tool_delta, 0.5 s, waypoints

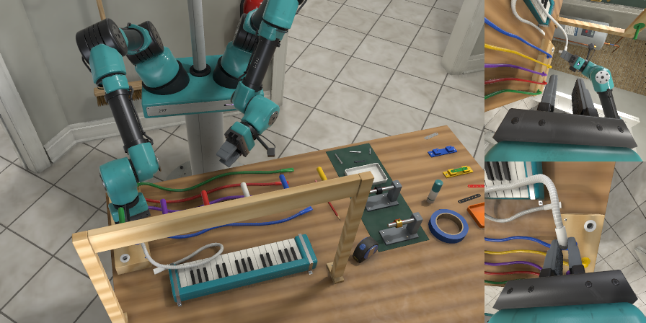R -295 1100 736, 14 96 -24, -90 3 -44, 13. L -51 1012 931, -61 29 -74, -22 -96 -20, 28. Camera 1228, 0 74 67, 100 0 0

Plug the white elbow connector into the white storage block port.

R498552541491498523487 L491507460500500500500
